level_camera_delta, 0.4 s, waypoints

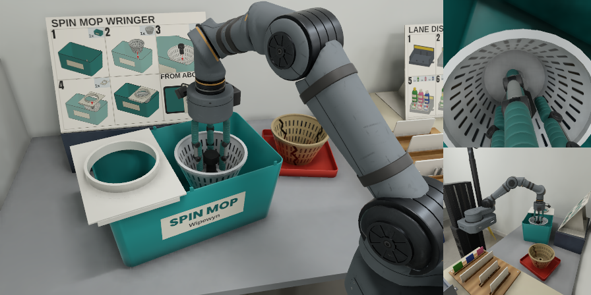R -16 546 684, 1 100 0, 5 0 -100, 47. Camera 691, 1 59 80, 100 -2 0

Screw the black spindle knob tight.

R500500499499391500500
